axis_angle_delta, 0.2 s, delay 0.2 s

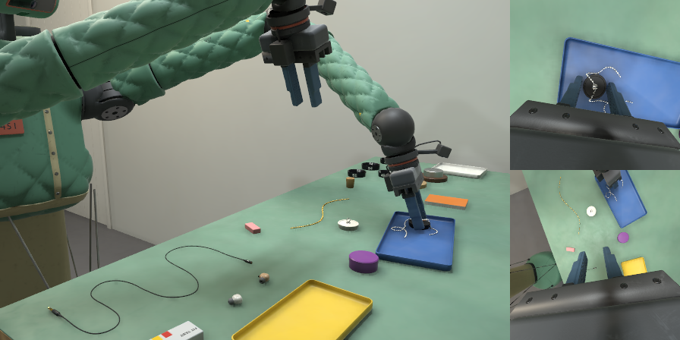R 821 305 292, -4 37 -93, 99 12 0, 30. L 901 588 20, 31 13 -94, 39 -92 0, 46. Camera 1353 -264 349, -74 63 -23, 65 76 -1

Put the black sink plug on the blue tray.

right position: 0.0 0.0 0.0
left position: -0.1 -0.1 0.4; rotation: 0.88 -0.47 0.03 0.1; gripper: 5.8
